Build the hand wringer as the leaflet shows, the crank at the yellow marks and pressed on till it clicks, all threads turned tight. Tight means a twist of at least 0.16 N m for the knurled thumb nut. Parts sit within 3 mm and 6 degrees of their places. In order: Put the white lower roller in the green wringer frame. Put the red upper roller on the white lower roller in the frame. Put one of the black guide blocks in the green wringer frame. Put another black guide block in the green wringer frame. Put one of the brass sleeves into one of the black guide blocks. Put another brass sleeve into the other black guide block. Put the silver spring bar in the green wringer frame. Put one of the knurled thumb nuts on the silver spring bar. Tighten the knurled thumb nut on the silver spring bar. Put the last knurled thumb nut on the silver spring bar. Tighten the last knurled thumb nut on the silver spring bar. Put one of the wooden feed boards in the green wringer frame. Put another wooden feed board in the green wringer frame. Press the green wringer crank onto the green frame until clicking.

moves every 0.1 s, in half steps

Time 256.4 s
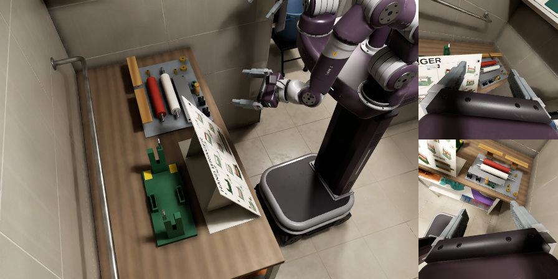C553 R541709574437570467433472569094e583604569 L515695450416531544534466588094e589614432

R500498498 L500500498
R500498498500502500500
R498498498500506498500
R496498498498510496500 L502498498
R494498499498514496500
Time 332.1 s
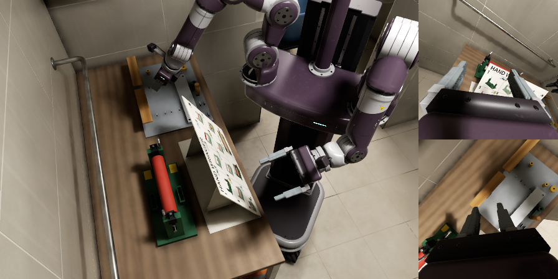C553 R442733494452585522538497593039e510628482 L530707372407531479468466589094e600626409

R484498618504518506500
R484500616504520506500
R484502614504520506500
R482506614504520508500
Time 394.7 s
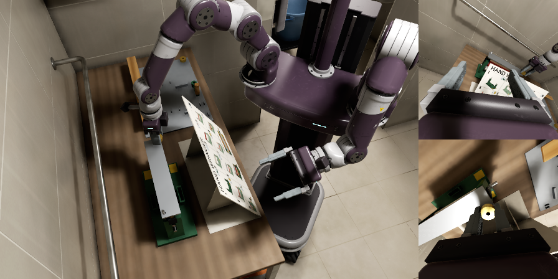C553 R447740432499600498505502600029e487630457 L530707372408532479468466589094e600626409

R504498506500522500500
R504498506500564500504
R504498506502596498500
R504498506500608498500
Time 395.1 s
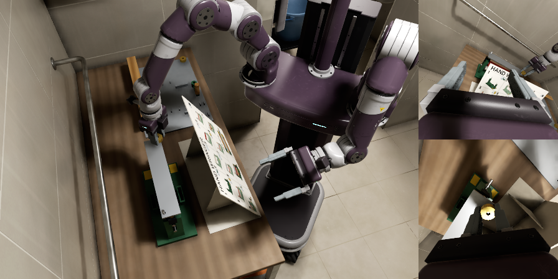C553 R447740432499600498552502586029e487630457 L530707372407532479468466589094e600626409

R504498506500608500500
R504498506500608498500
R504498506500610498500
R502498506500610500500
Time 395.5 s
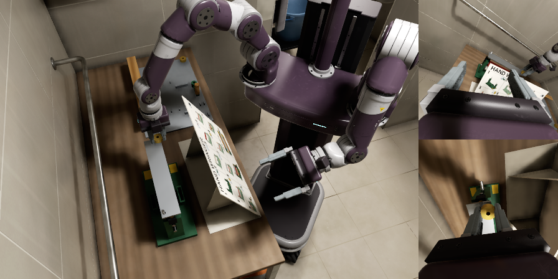C553 R447740432499600498597502524029e487630457 L530707372407531479468466589094e600626409

R502496506500608500500
R502496506500608498500
R502496506500608498500
R502496506500608500500
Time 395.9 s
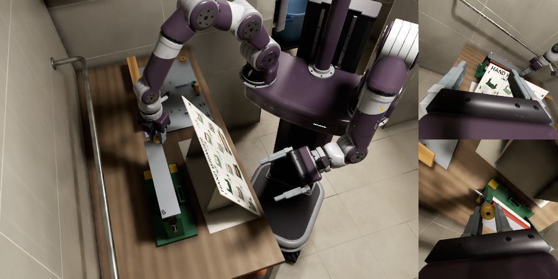C553 R447740432499600498586500449029e487630457 L530707372407531479468466589094e600626409

R502496506500610500500
R502496506500610498500
R502496506500608500500
R502496506500608500500
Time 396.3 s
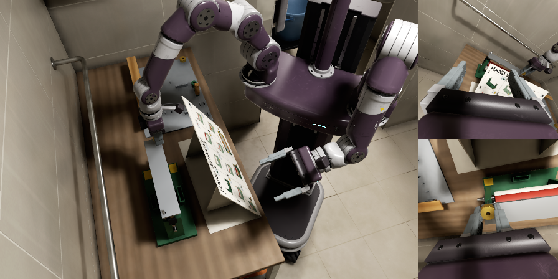C553 R447740432499600499524499403029e487630456 L530707372407531479468466589094e600626409

R502496506500608500500
R502496506500608500500
R502496506500610500500
R502496506500610500500
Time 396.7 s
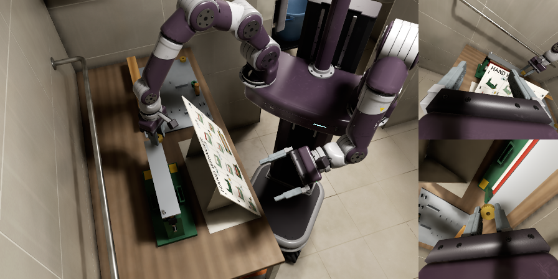C553 R447740432500600499448499414029e487630456 L530707372407531479468466589094e600626409

R502496506500608500500e494496498 Le498502500
R502496506500608500500
R502496506500608500500
R502496506500608500500
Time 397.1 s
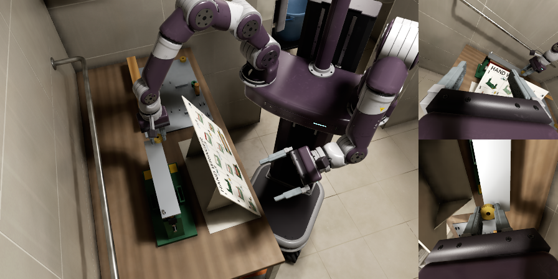C553 R447740432500600499403500476029e486630456 L530707372407532479468466589094e600626409

R502496506500610500500
R502496506500610500500
R504496506500608500500
R504496506500608500500
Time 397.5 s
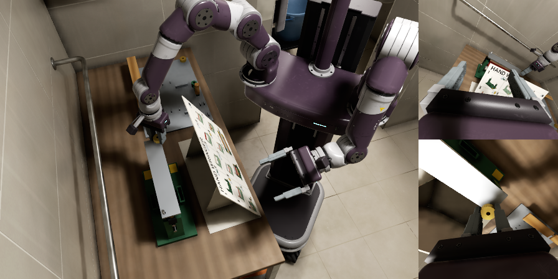C553 R447740432500600498414501552029e486630456 L530707372408532479468466589094e600626409

R504496506500586500500
R504496506500544500500
hold
hold
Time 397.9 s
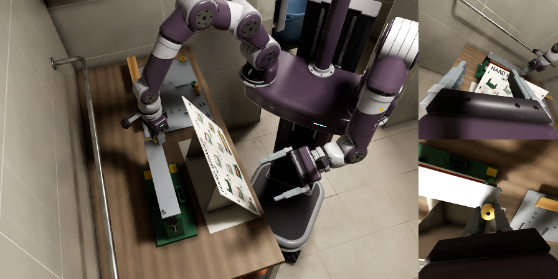C553 R447740432500600498433501574029e486630456 L530707372408532479468466589094e600626409

R504496506500500500512
hold
hold
hold
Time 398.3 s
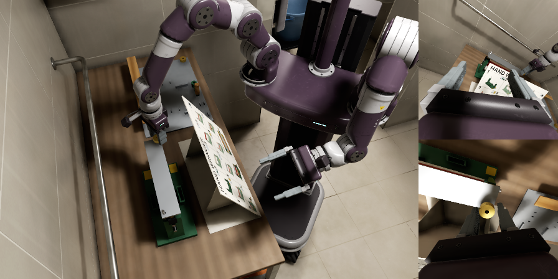C553 R448740433500600498433501574041e486630457 L530707373407531479468466589094e600626409

R500498498500492500500
R500498500500456500500
R502498502500418500500
R504496502500398500500
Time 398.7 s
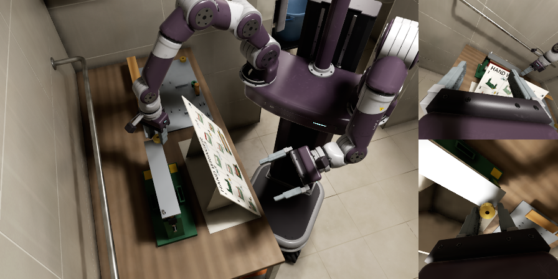C553 R447740433500600499409501542041e486630456 L530707372408532479468466589094e600626409

R504496502500394500500
R502498500500392500500
R502498500498394500500
R502498500498394500500
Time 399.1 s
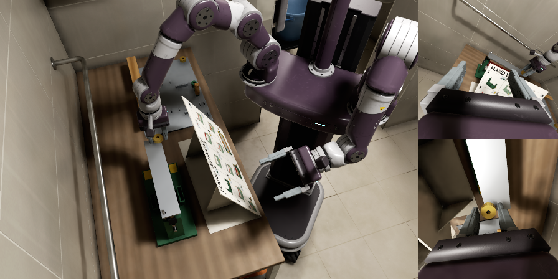C553 R447740433500600499406500465041e486630456 L530707372407532479468466589094e600626409

R502498502500392500500
R502498502500392500500
R502498502500394500500
R502498500500394500500
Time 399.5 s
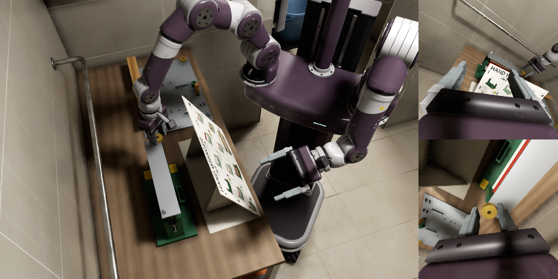C553 R447740433500600499458499409041e486630456 L530707372407531479468466589094e600626409

R502498500500394500500
R502498502500392500500
R502496502500392500500
R504496502500394500500
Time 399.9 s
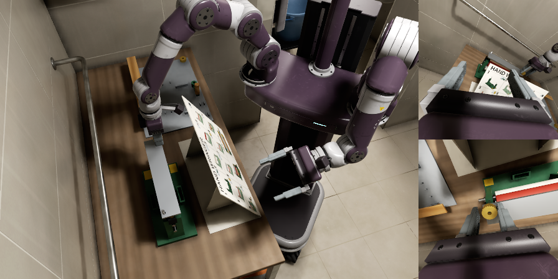C553 R447740433500600499535499406041e486630456 L530707372407531479468466589094e600626409

R504498500500394500500
R502498500500392500500
R502498500500392500500
R502498502500392500500
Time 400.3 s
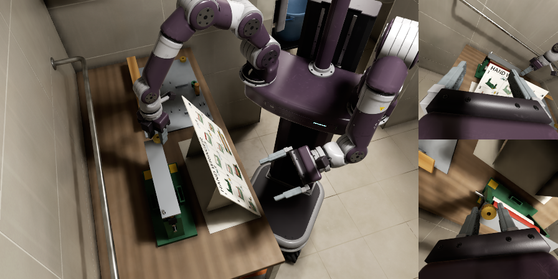C553 R447740433499600499587500450041e487630456 L530707372407531479468466589094e600626409

R502498502500394500500
R502498502500394500500
R502498502500394500500
R502498500500392500500
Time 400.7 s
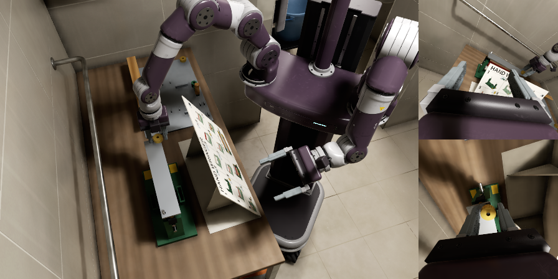C553 R447740433500600499594501535041e486630456 L530707372407531479468466589094e600626409

R504498500500394500500
R504498500500392500500
R502498502498394500500
R502498502498394500500
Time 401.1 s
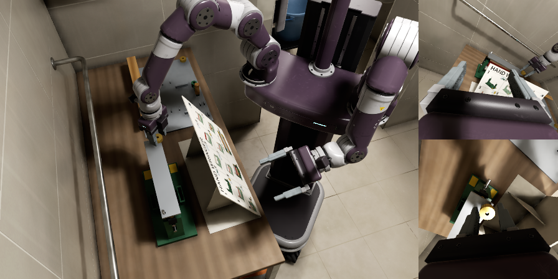C553 R447740433500600498542502591041e486630457 L530707372407531479468466589094e600626409

R502498502500400502500
R502498500500436502500
R502498500500476500500
hold
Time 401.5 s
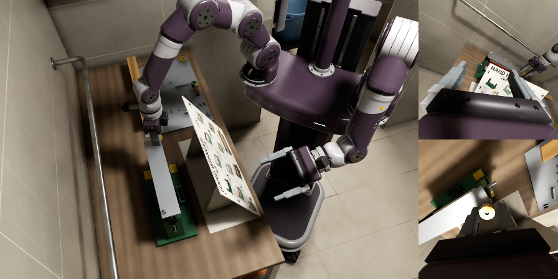C553 R447740433500600498504502600041e486630456 L530707372407531479468466589094e600626409

hold
R502496502500502500481
hold
R504496506500500500500
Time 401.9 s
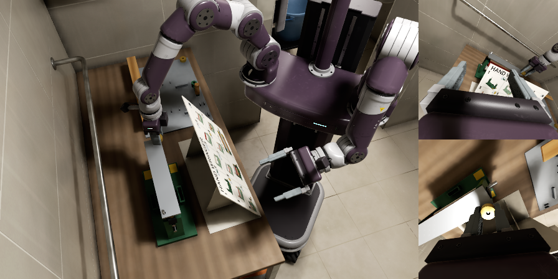C553 R447740432500600498505502600029e486630456 L530707372408532479468466589094e600626409

hold
R502496506500506500500
R502496506500544500504
R502496506500584500500
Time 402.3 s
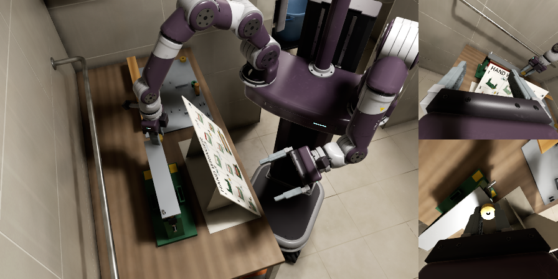C553 R447740432500600498525502597029e487630457 L530707372407531479468466589094e600626409

R502496506500604500500
R502496506500608500500
R502496506500608500500
R502496506500608500500
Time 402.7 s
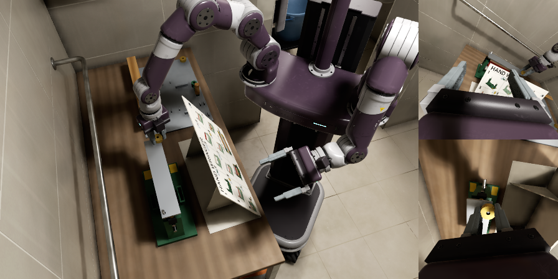C553 R447740432499600498586502551029e487630457 L530707372407531479468466589094e600626409

R502496506500608500500
R502496506500610500500
R502496506500610500500
R502496506502608500500
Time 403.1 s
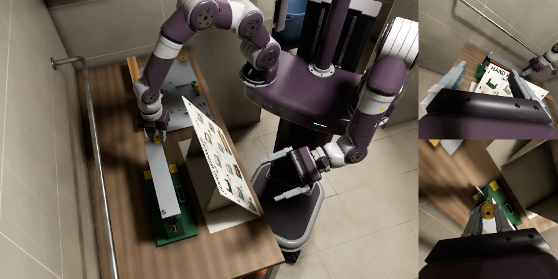C553 R447740432499600498597500475029e487630457 L530707372407531479468466589094e600626409

R502496506500608500500
R502496506500608500500
R502496506502610500500
R502496506500608500500
